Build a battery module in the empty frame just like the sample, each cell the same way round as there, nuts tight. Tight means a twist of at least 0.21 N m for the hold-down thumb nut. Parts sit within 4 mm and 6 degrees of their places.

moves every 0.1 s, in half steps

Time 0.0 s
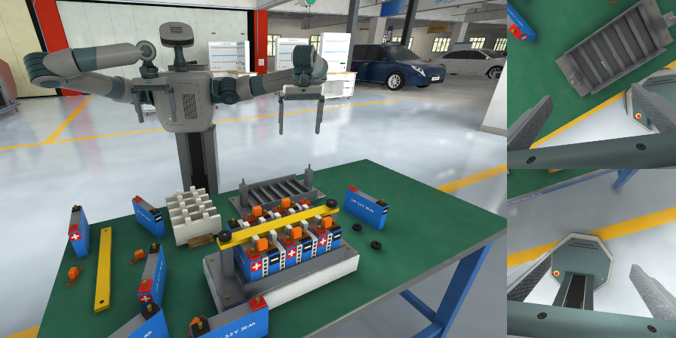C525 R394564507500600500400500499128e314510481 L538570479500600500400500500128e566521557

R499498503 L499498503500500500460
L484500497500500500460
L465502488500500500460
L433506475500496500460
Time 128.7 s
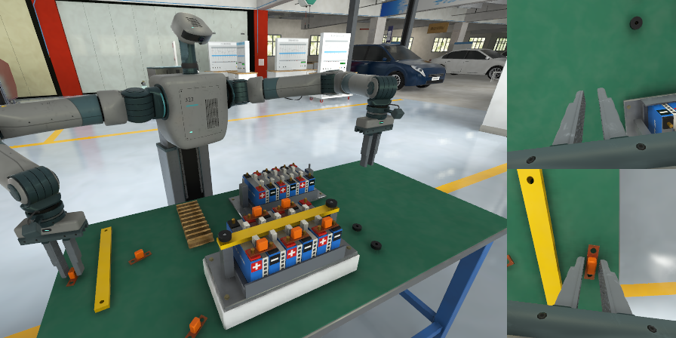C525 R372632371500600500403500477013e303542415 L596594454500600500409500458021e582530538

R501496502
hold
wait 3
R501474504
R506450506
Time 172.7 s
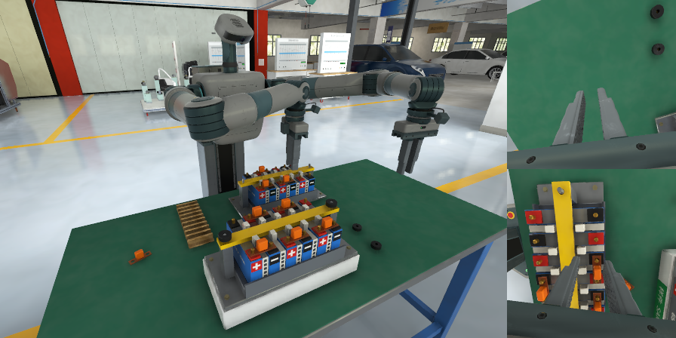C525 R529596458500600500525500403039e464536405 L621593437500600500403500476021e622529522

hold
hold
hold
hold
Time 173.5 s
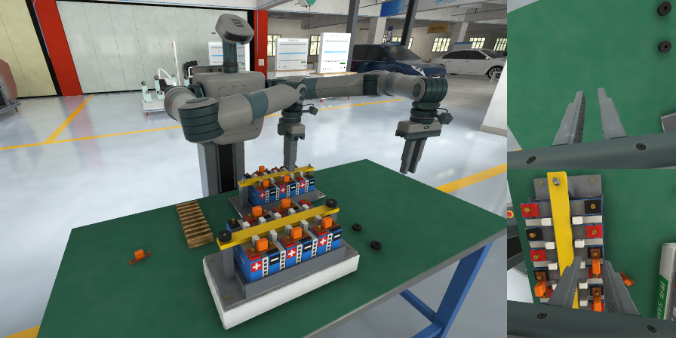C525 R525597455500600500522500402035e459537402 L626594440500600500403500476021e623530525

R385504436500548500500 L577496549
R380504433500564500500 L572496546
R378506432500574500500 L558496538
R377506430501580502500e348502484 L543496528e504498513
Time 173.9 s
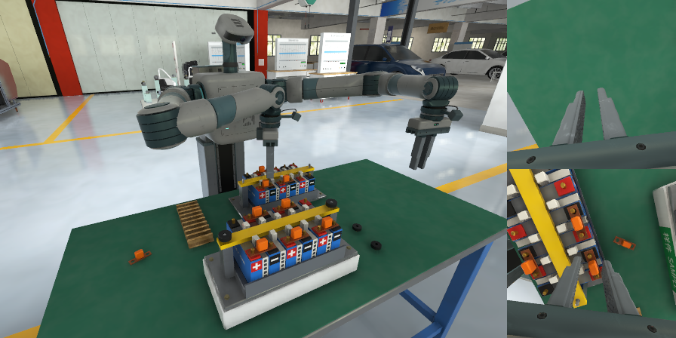C525 R505598444501600500489500401035e435539396 L638594447500600500403500476021e626531532

R377506430501582502500e346502492 L524496517
R377504430501582502500e343502502
R378506432500582500500e342506513
R378506432500582500500e342504523
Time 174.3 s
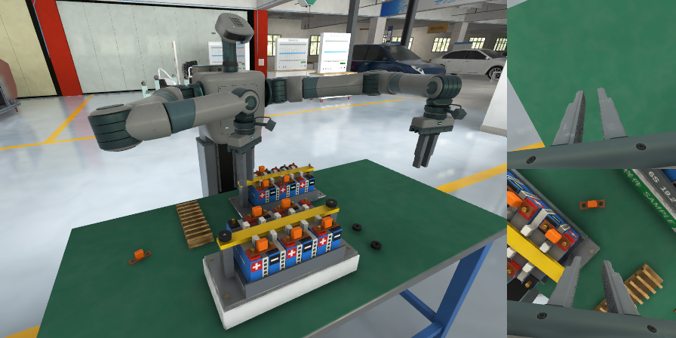C525 R485599432500600500444501417035e408539396 L642594449500600500403500476021e626530533

R379506431501582502500e348502532 L496498501
R379506431501582502500
R379504431501582502500
R378508432498582501500
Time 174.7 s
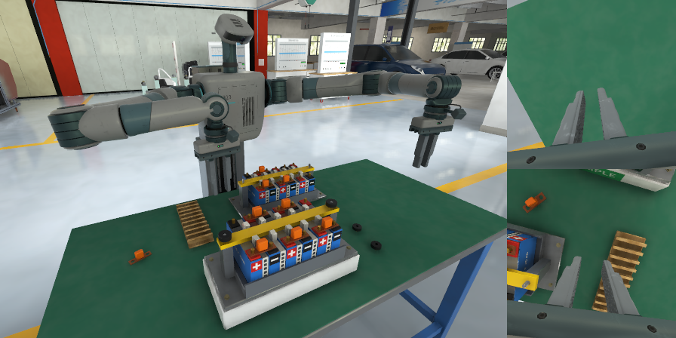C525 R467600421500600501415501448035e381540402 L642593449500600500403500476021e626530533

R378508432498582501500
R379512431498582501500
R379514431501584502500
R379518431501582502500
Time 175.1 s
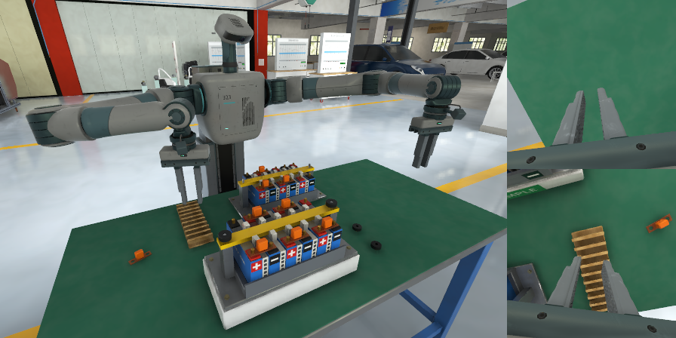C525 R445602408501600501400501500035e359542414 L641594449500600500403500476021e626530533

R379522431501582502500
R382528433499582503500
R384536434498580501500
R390546439498574501500
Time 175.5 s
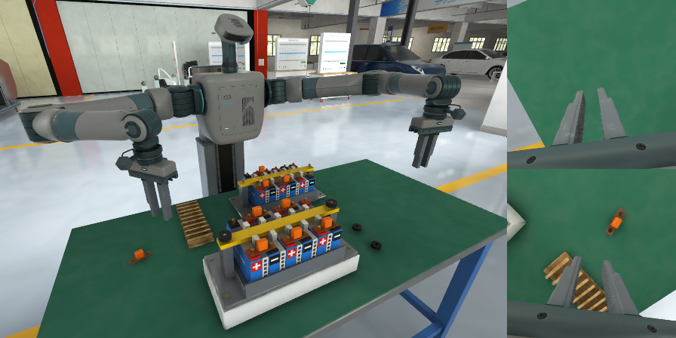C525 R425607396501600501412500547035e345543426 L641594449500600500403500476021e626530533

R401560446498558501500
R418568455499542503500
R445566471499524503500
R470554484498512501500
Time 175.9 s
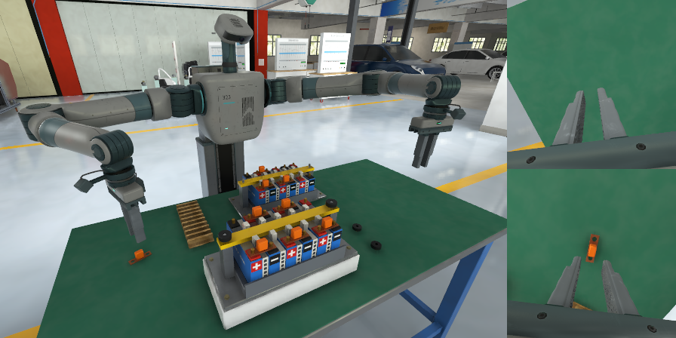C525 R410618387500600501429500570035e338544433 L641593449500600500403500476021e626530533

R488532495
R496514499
hold
hold
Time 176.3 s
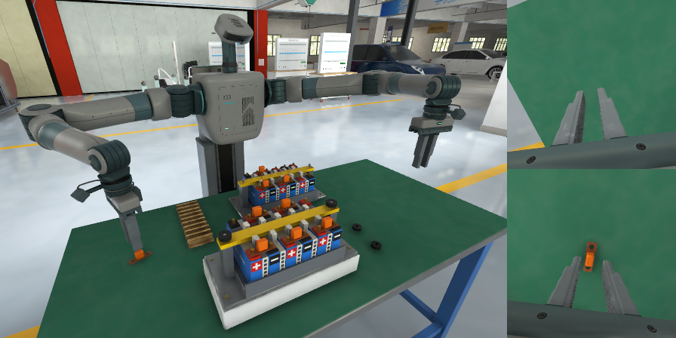C525 R409622386500600500430500571035e337545433 L641594449500600500403500476021e626530533

hold
hold
hold
R505498503
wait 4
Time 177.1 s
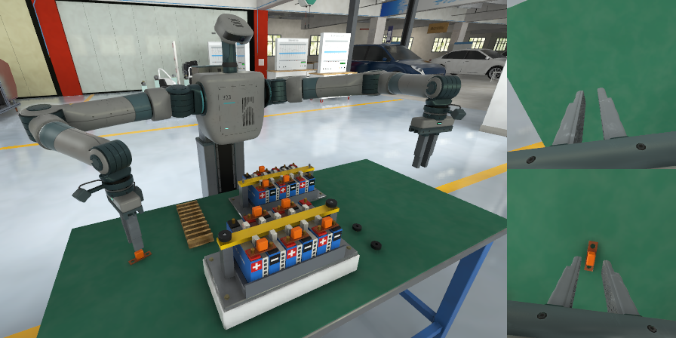C525 R409622386500600500430500571035e338545433 L641594449500600500403500476021e626530533

R501516504501502502500
R503534503501506502500
R505546503
R503546501e510504486
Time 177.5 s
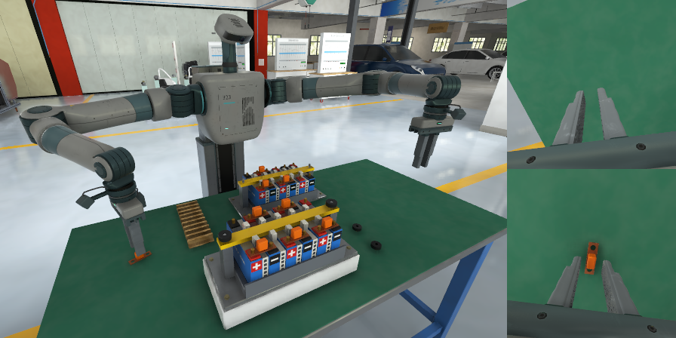C525 R410627387500600501432499573035e339546432 L641594449500600500403500476021e626530533

R501534502
R501520502
R501508502
R499504503498500501466
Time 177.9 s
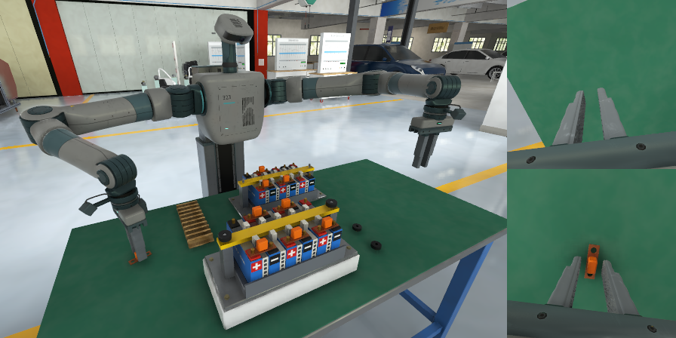C525 R410632387500600501432499573035e340546431 L641594449500600500403500476021e626530533

R499500503
R499496503
hold
hold
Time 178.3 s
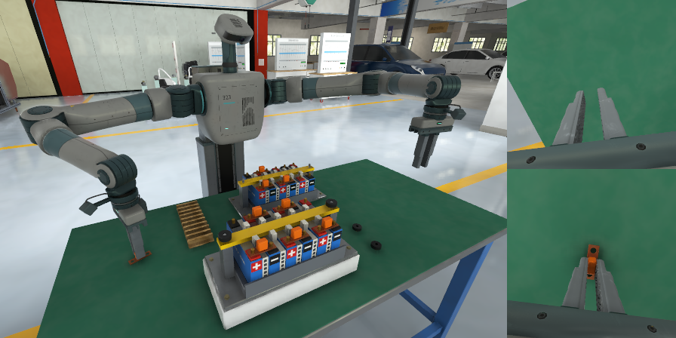C525 R410632387499600500432500573013e339546431 L641594449500600500403500476021e626530533

hold
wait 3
R501474504
R506450506
R524426522
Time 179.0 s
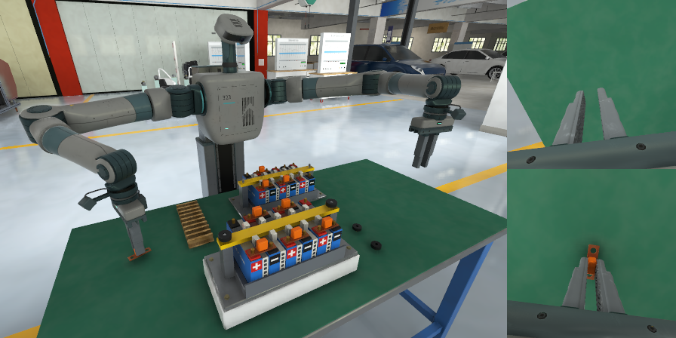C525 R410627387500600500432500573013e339545432 L641594449500600500403500476021e626530533

R544414540500502500500
R569416560500504500500
R585424576502506499500
R596436585502508499500
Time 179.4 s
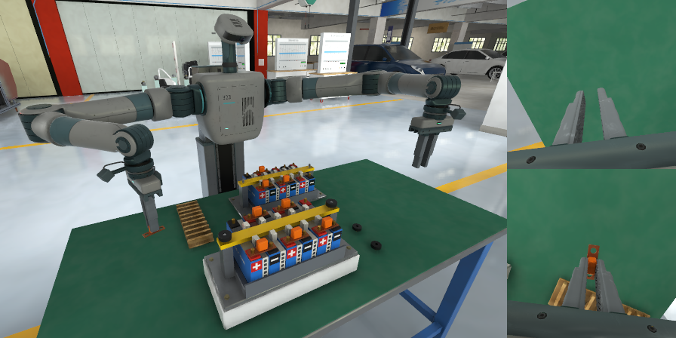C525 R422614397499600499434500575013e342544429 L641594449500600500403500476021e626530533

R600444590502508499500
R603452591502508499500e573488433
R605456592502508499500e586486426
R605460592502510499500e600484426
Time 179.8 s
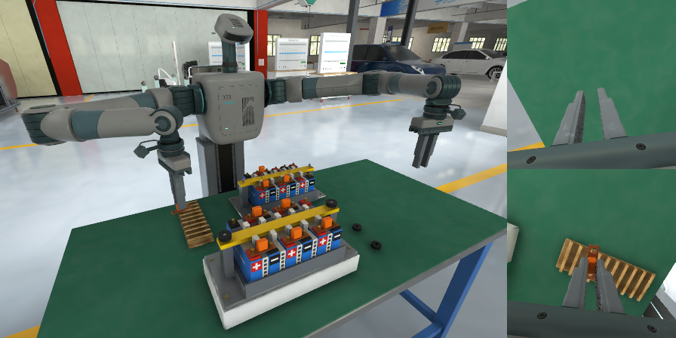C525 R439606412499600500438500578013e353542419 L641594449500600500403500476021e626530533

R606462594502510499500e610486423
R606464594502510499500e625482424
R606464594499510498500e639474428
R606464594499510498500
